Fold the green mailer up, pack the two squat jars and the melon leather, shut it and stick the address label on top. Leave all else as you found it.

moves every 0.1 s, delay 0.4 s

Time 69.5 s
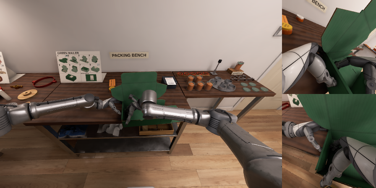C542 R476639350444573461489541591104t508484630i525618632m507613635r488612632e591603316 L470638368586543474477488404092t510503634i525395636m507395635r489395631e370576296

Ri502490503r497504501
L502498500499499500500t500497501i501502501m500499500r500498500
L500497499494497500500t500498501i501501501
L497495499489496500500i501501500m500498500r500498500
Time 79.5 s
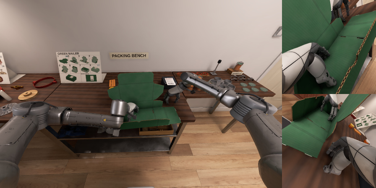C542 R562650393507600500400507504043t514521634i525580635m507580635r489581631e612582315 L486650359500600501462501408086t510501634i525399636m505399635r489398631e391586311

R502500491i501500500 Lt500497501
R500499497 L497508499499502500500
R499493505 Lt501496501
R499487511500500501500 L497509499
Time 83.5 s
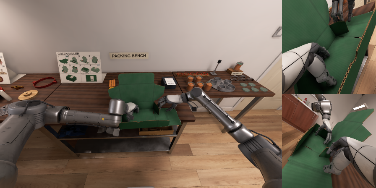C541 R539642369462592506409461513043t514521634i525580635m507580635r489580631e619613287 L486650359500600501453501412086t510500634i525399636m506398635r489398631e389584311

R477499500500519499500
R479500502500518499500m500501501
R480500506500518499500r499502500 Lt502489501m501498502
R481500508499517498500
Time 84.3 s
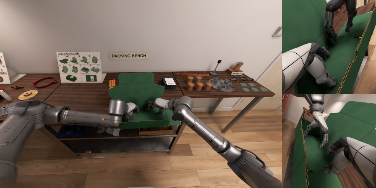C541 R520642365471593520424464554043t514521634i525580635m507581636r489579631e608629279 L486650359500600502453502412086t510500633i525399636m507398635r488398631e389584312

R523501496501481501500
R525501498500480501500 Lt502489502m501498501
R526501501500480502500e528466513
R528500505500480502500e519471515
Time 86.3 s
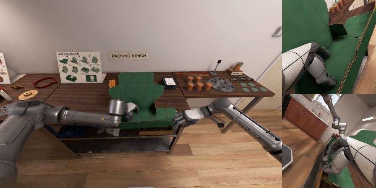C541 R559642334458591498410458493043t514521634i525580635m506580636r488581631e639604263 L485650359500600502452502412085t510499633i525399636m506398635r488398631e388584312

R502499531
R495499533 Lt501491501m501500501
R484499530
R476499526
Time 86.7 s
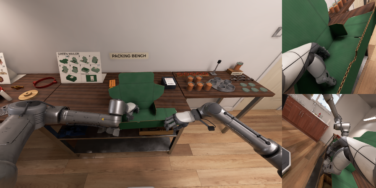C541 R546643333458591497410458493043t514521634i525580635m506580636r488581631e635608267 L486650359500600502452502412085t510500633i525399636m507398635r488398631e389584311

R473499517 Lt501491502
R473499509
R476499504
R479499501m500501499
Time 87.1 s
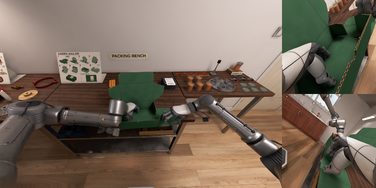C541 R542643347458590496410457493043t514521634i525580635m506580636r489580631e627610280 L486650359500600502453501412085t510500633i525399636m506398635r488398631e389584311

R482500497
R482500494
R484500493 Lt501491500
R487500492i500503501m500500501e499501501
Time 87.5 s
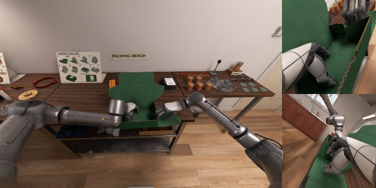C541 R532642351458591496410458493042t514521634i525579635m507580636r488581631e622612284 L486650359500600501453501412085t510499634i525399636m506398635r488398631e389584311

R491500492 Lt501492500
R494500494
hold
R500500500i500501500 Lm501501502
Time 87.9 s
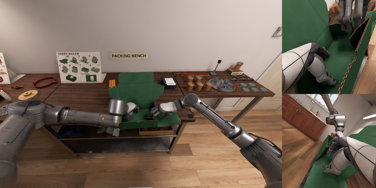C541 R525642349458591497410458493042t514521634i525579635m507580635r488581631e620614286 L486650359500600501453501412085t510499634i525399636m506398635r488398631e389584311

R509500506
R519500512
R525500511
R526500505i500499499 Lm501501501
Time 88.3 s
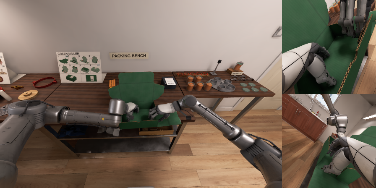C541 R523642346458591497410458493043t514521634i525581636m507580636r488581631e620614285 L486650359500600501453501412085t510499634i525399636m506397635r488398631e389584311

R529500497 Lt501492501
R533499492
R538498489500504502500
R541497487500509504500
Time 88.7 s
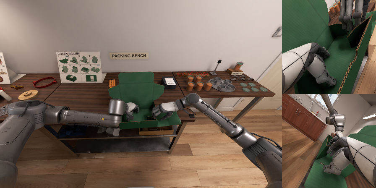C541 R530642350458591497410458493043t514521634i525582636m507580636r488581631e622612285 L486650359500600502453502412085t510500634i525399636m506398636r488398631e389584311

R542498486500512505500
R539500485500513506500
R535505484501513507500
R531508483502513507500
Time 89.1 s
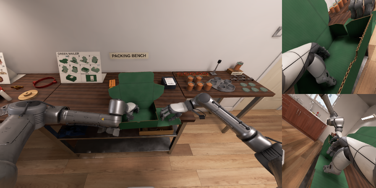C541 R543642348456590498410456495043t514521634i524581635m507580636r488581631e629609277 L486650359500600502453502412085t510500634i525399636m506398635r488398631e389584311

R530509483502514507500e507503454
R530508483501514508500e504503455
R530508483501513508500
R527508485502512508500 Lm501501501
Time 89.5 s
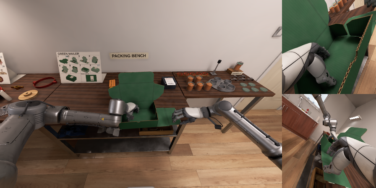C541 R560642342449586508415449511043t514521634i524581635m507580636r488581631e638609258 L486650359500600502453502412085t510500634i525399636m506398635r488398631e389584311

R517506490501508505500
Lt501493501
hold
hold
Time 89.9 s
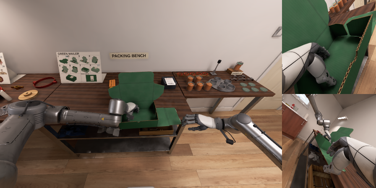C541 R573645335443579521425439526043t514521634i524581635m507580636r488581631e640610238 L486650359500600502453502412085t510500634i525399636m506398635r488398631e389584312

hold
hold
R498500500
R497500501
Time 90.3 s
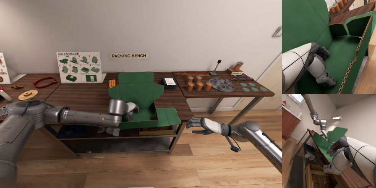C541 R577646333441576526430435530043t514521634i524581635m507580636r488581631e638612231 L486650359500600502453501412085t510500634i525399636m506398635r488398631e389584312

hold
hold
hold
R500519501503500505500t499496500i500503500m500504499r500503500
R500540503505500511500t499493500i500507500m500507499r500507500
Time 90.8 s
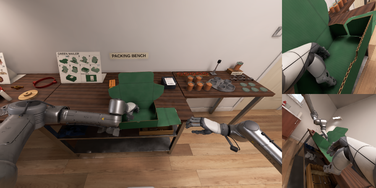C541 R577646333441576526430435530043t514521634i524581635m507580636r488581631e638612231 L486650359500600502453501412085t510500634i525399636m506398635r488398631e389584312

R499550504506500514500t498490500i500510501m500510500r500510500e462543509
R497547504506500513500t498490500i500510500m500510500r500511500e465536515
R490536505504500510500i500507500r500507500e471526517
R483522508502500506500m500504500e479518516
R479509510501500502500
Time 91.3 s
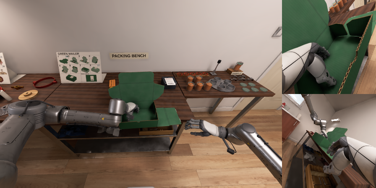C541 R577654334435571528435429528049t513518634i525583635m507583635r488584631e632620232 L486650359500600502453501412085t510500634i525399636m506398635r488398631e389584312

R479500510
R485488507
R492478503
R497469501500498499500 Lm501500501
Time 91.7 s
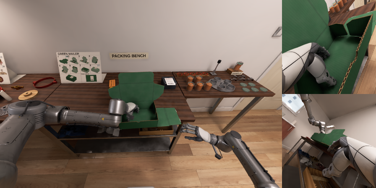C541 R573669337425557533448418523068t512509634i525594635m507593635r488594631e619632238 L486650359500600502453501412085t510500634i525399636m506398635r488398631e389584312

R498462503500495500500e517486506
R495459507500491499500
R489459511500488498500
R483460516499485497500
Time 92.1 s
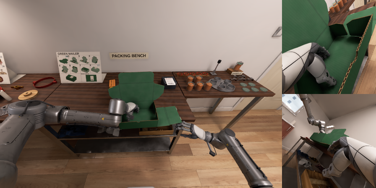C541 R567665340425557533448418523069t512508634i525594635m507594635r488594631e618633238 L486650359500600502453501412085t510500634i525399636m506398635r488398631e389584312

R478461519498484496500 Lt501494501
R475465520499483495500
R471469519499483494500m499502500e499481554
R467474519500485492500e495480554
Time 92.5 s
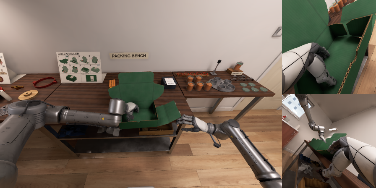C541 R564649342422559524444419516069t512508634i525594635m507593635r488594631e625627245 L485650359500600501453501412085t510499634i525399636m506398635r488398631e389584312

R465477519500487490500
R463482517500492489500m500502500 Lm502500501
R462486514501497488500 Lt501494501
R465488507501500492500
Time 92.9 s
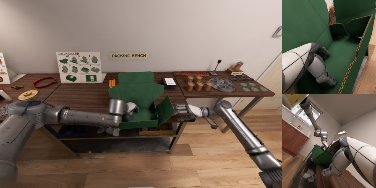C541 R554635349423564503436423503069t512508634i525594635m507593635r488594631e626620266 L486650359500600501453501412085t510500634i525399636m506398635r488398631e389584312

R471490501
R475497498
R477505498m501500500 Lt501495501
R479511498i501502500
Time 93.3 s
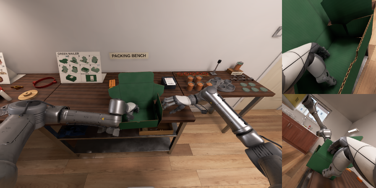C541 R539628356435576494425435493070t512508634i525594635m506594635r488594631e622613284 L486650359500600501453501412085t510500634i525399636m506398635r488398631e389584311

R481514499
R483518498500500501500m500501501 Lt501495500
R485520498500500502500e489511499
R490514499500500502500e493507500 Lt501496500
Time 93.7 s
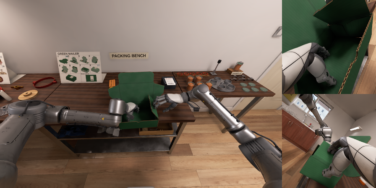C541 R529626356437577494423437494069t512508634i524592635m506594635r488594631e618614287 L485650359500600501453501412085t510500634i525399636m507398635r488398631e389584311

hold
Lm501501502
hold
R499501500500500498500i499497500r500498500
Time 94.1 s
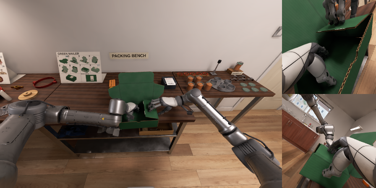C541 R522633355435576494424435494070t512508634i525594635m507594635r488594631e614618287 L486650359500600501453501412085t510500634i525399636m507398635r488398631e389584311

R498503500501500493500i499494500r500495500
R497505500501500487500r500495500
R497505500501500485500t500507500i500496500m500498499r500496500
R498505500501500485500t500508500 Lm501500501
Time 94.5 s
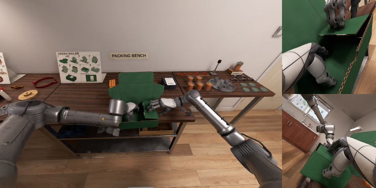C541 R521634355435576494425434494070t512508634i525594635m507595636r488594631e614618287 L486650359500600502453502412085t510500634i525399636m507398635r488398631e389584311

R499505500502500486500t500508499i500497500m500497499r500498500
R499505500502500487500t500506500i500495500m500496500r500497500
R499505500501500488500t500505500i500494500m500496500r500496500
R499505500501500489500t500505500i500494500m500496500r500496500
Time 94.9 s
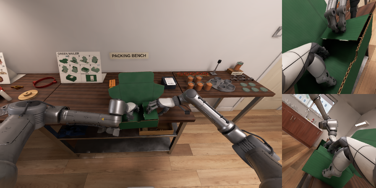C541 R520636355446584495416446493067t512509634i525590635m507594636r488589631e615614290 L486650359500600502453502412085t510500634i525399636m507398636r488398631e389584311

R500505500501500489500t500504500i500494500m500496500r500496500
R500505500501500489500t500504499i499494500m500496500r500496500
R501505500501500489500t500504500i499494500m500496500r500496500
R501505500501500490500t500504500i499495500m500497500r500496500
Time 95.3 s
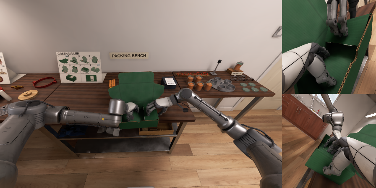C541 R521639355463593497407463492055t513518634i525588635m507590635r489586631e616609295 L486650359500600502453502412085t510500634i525399636m507398636r488398631e389584311

R501504500501500491500t500503500i500495500m500497500r500496500 Lm501500500
R500502500501500494500t500503499i500495499m500497500r500496500
R500501500t500503499i500495499m500497500r500499500
Rt500503500i500495500m500497500r500499500
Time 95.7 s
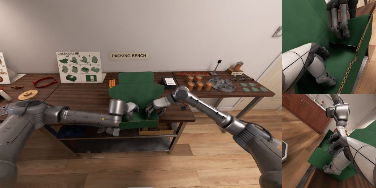C541 R522641355478598498403478491045t514523633i525583635m507585635r489581631e616606298 L486650359500600502453502412085t510500634i525399636m507398636r488398631e389584311

R500500500t500502500i500496500r500499500 L500500500500500500500
Rt500502500i500496500m500498500r500499500
Rt500503500i500495500m500498500 Lt500498501m500501501
Rt500505499i499495499m500498500r500499500 Lt500501500
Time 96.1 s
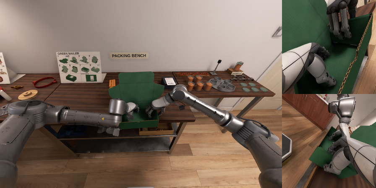C541 R522642355487599499401487491037t515527633i525579635m507581635r489578631e615604300 L486650359500600501453501412085t510500634i525399636m507398635r488398631e389584311

Rt500506499i499494499m500497500 Lt500502500
Rt500508499i499493499m500497500r500499500
Rt500509498r500499500 Lt500503500
Rt500510498i500492499m500497499r500498500 L498502498m499500500
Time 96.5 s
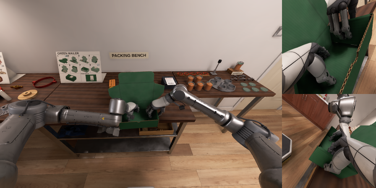C542 R522642355487599499401487491035t515527633i525578635m507579635r489577631e615604300 L486649359500600501453501412082t511497634i525399636m507398635r488398632e389584311

R501500498500500498500t501512497i500492498m500496499 L497508498t500503500
R502501498500501495500t501513497i499491498m500496499r500498500 L496512498499501500500t500502499
R502502498500501492500t500513497i499491498m500496500r500498500 Lt500502499
R501503499500500491500t500512497i499491498m500496499 L495512498
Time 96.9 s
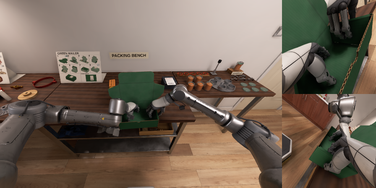C542 R522642355487599499401487491030t515529633i525575635m507576635r489576631e615604300 L486649359500600501453501412084t510499634i525399636m507398636r488398632e389584311

R500503500501499491500t500511497i499490498m500496500r500498500 Lm500500501
R501504500501500491500t499512496i499489497m500496499r500498499
R502504500501500492500t499513496i499488497m500496499r500498499 Lm500500501
R503505500500500493500t499514495m500495499r500498499
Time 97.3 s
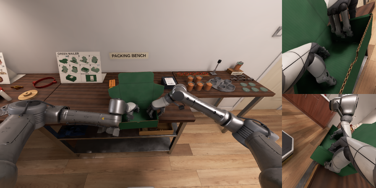C541 R524643355493600499401493492020t516535632i524571635m507573634r489573631e615603301 L486650359500600501452501412085t510499634i525399636m506398635r488398632e389584311

Rt499515495i499487497r500499500 Lt499503500
R504505500500500497500t499516495 Lt499504500
Rt499517494i499486497m500494499r500499500
Rt499518493i499485496r500498500 Lm499501502
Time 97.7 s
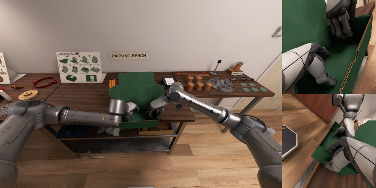C541 R524643355505600501400505492019t516536633i524571635m507572634r489572631e613600305 L486650359500600501452501412085t511499633i525399636m507397635r488398631e389584312

Rt499519493m499493498
Rt499520492i498484495r500497500 Lt499505500m499501502
Rt499521492i498483495m499493498r500497499 L496512498
Rt499522491m500493498r500497499
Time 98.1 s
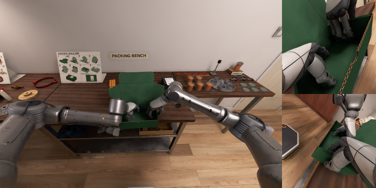C541 R524643355507600501401507492019t516536633i525571635m507572634r489572631e613600306 L486650359500600501452501412084t511499634i525399636m507397635r488398631e389584312

Rt500504502i500499501m500492501r500492501
Rt501505502m500489497r499486495
Ri500499500r499486494 Lt499505499
Rt501507500i500497499
Rt501508499r501490495 Lt499506499
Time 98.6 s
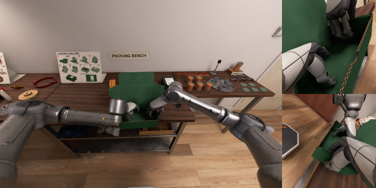C541 R524643355507600501401507492018t516537633i525571635m506572634r489571631e613600306 L486650359500600501452501412084t510499634i525399636m507398635r488398631e389584312

Rt502509499i500498500 Lt499506499m499501501
Rm500491498
hold
hold
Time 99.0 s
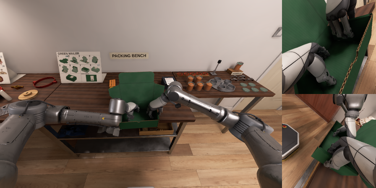C541 R524643355508600501401508491020t516534636i525571635m506570634r487567630e613600306 L486650359500600501452501412085t510499634i525399636m507398635r488398631e390584312

hold
Rt502517496i499495499m500500501r501502501
Rt504531489i499487496m500496499r501500501
Rt506543480i498480493m500491497r501498500 Lt499506499
Rt506544478i497476491m499487495r500494498 Lt499506498
Rt506542479i497475491m499486495r500492498
Rt505542479 Lm499500501
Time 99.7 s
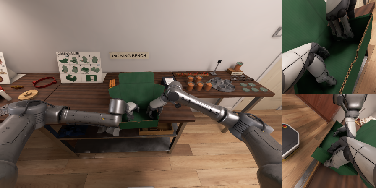C541 R524643355508600501401508491019t516536637i525571636m507571635r488568630e613599306 L486650359500600501452501412085t510499634i525399636m507398635r488398631e389584312

Rt505542479r500493498
Rt505541479i497478492r500494498
Rt505540480i497481493m500491497r500495499
Rt504535481r500496499 Lt499504500
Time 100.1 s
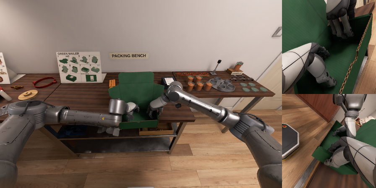C541 R524643355508600502401508491017t517539636i525572636m506572635r489570631e613599306 L486650359500600502452502412086t510500633i525399636m506398635r488398632e389584311

R497503499t503535482 Lt499503500
R497506499t503535482r500495499 Lm500499501r500498499
R497509499t503535482
R498511499t503535482i498485494 Lt499503500m500498501
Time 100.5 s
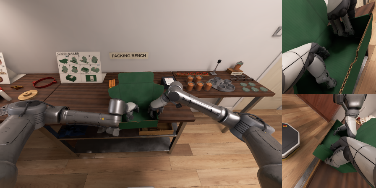C541 R525643355509600501401509492003t518545634i524565634m506565633r489565629e613599306 L486650359500600502452502412087t510502633i525399636m506399635r488399632e388584311

R498514499t505537480m500496499r500498500
R498516499t505537480 Lt500503500r500498500
R498517499t505537480 Lt500503500
R498517499t505537480
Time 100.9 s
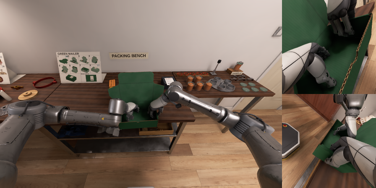C541 R525644356509600502401509492003t518545634i524564634m507565633r489565630e612600306 L485650360500600502452501412086t510501633i525399636m506398635r489398631e388584312

Rt505537480r500497499 Lr500499500
Rt505537480
R497513499t505537480 Lm500500502
Rt505537480
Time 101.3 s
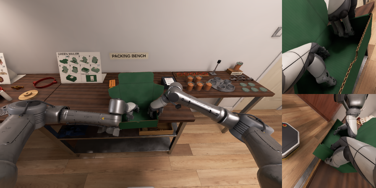C541 R525645356509600502401509492003t518545634i524564633m507565633r489565630e612600306 L485650360500600501452501412085t510500634i525399636m506398635r489397631e389584312

Rt505537480
Rt503529486i499489496m499497499r500498500
R497510499t501510497i500496499m500499500r500499500
R497506498499501500500t500499500i500501500m500501500r500501500
R497502498 Lm500499501r499498500
R498494499t500501499m500502500r500502500
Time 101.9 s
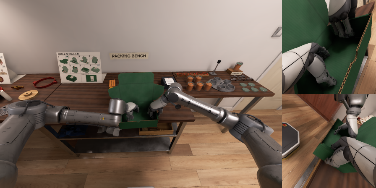C541 R525645356509600502401509492003t518545634i524564633m507565633r489565630e612600306 L485650360500600502452502412085t510500634i525399636m506398636r489398631e389584312

R498483499t500502499i500502500r500502500
R499473499t500500499i500503500m500503500r500503500
R501466499500500503500t499494499i500508501m500508501r500507500
R504464498499500506500t498486498i501513502m500512502r500511501
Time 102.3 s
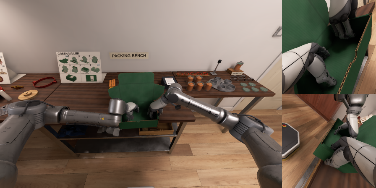C541 R525646355509600501401509493009t517541635i524565633m507566633r489566630e612601305 L486649359500600502452502412085t510500634i525399636m506399636r489398631e389584311

R511469495499500509500t497481499i501515502m500514502r500513501
R517479493499500511500t497484500i501515501m500514502r500513501
R520496492499500512500t498488500i500514500m500513500r500512500
R519510493498500511500t499493500i500509500m500509500 Lr498498500
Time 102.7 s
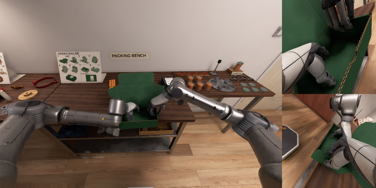C541 R525634355506600501400506493017t516538634i524570634m507571633r489571630e614596306 L486649359500600502452502412085t510500634i525399636m506398636r489398631e389584311

R511515496i500504500m500504500r500503500
R503514499499500502500i500499500m500499500r500499500
R499512500i500498500r500498500
R499511500i500497500m500497500r500498500 Lr498497500
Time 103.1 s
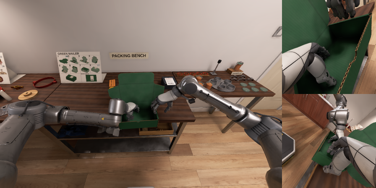C541 R532628352490599500401490493054t513519634i525589635m507589635r489587631e623594300 L486650359500600502452502412085t510500634i525399636m506398636r489398631e389584311

R501510500
R501507500i500496500m500496501 Lm500499501
R501495500 Lm500499500r498498499
R501481501i500495500m500495500r500498501
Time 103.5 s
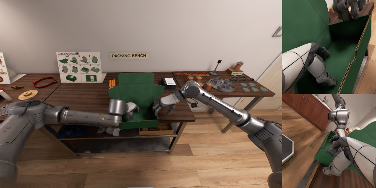C541 R533632351485599499401485492059t513516634i525591635m507591635r489587631e625598295 L486650359500600502452502412085t510499634i525399636m506398635r489398632e389584312

R501468503497501501500
R501463505495503504500i500499500m500499500r501500500 Lm501499501
R502466509492505508500r500501500 Lr499497499
R504471512489506511500m500499500
